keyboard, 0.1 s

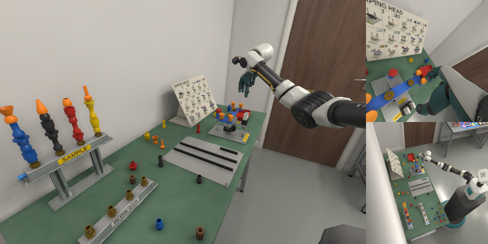R 320 251 852, 0 100 0, 4 0 100, 70, tips 15 4 124, 24 89 125, 7 89 125, -10 40 66, -21 39 59. Base. Camera 510, -1 44 90, 100 1 0

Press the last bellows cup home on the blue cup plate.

esc
